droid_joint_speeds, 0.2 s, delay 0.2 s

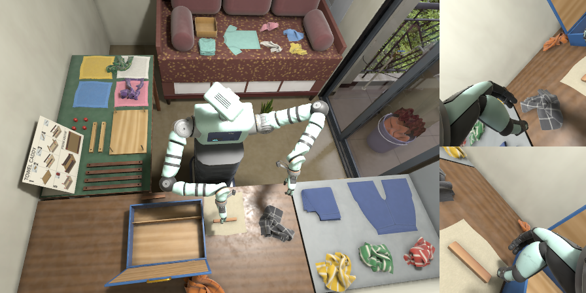R joints 67 33 -64 107 67 -109 115, 496 -30 155, 0 0 -100, 100 0 0, 37, tips 13 14 105, 17 64 106, 4 64 105. L joints 3 129 7 130 102 -49 71, 414 314 333, 0 0 -100, -100 0 0, 36, tips 13 -15 105, 18 -64 105, 4 -64 105. Torso joints 260. Base. Camera 760 -206 1580, -44 13 -89, 10 99 9

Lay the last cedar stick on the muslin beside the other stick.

[-0.28, 0.60, 0.15, 0.39, -0.06, 0.29, -0.28, 0.54, 0.000, 0.000, 0.000, 0.000, 0.000, 0.000, 0.000, 0.000, 0.000, -0.01, 0.00, 0.00, 0.00, 0.00, 0.00, 0.00, 0.54, 0.000, 0.000, 0.000, 0.000, 0.000, 0.000, 0.000, 0.000, 0.000, 0.000, 0.000, 0.000, 0.00]
